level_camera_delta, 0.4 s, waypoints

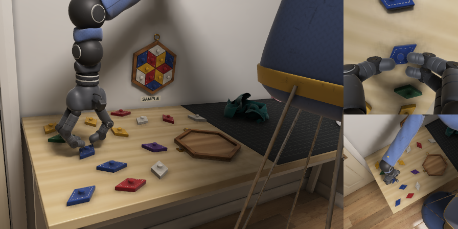R -204 385 745, 0 100 0, -76 0 -65, 19, tips 0 -22 158, 15 20 160, -15 20 160. Base. Camera 1216, 4 34 94, 99 -12 0

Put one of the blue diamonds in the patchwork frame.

R500514501500500500486t500507500i500492500m500492500 B500500500
